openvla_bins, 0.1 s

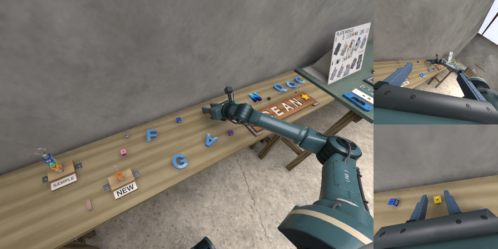R 101 -80 834, -53 -19 83, 81 -41 42, 40. L -245 175 210, 49 -60 63, 84 15 -52, 110. Base. Camera 632, 9 -63 -77

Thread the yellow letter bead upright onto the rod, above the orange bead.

127 129 132 128 128 128 80 128 128 128 128 128 128 255 128 128 128
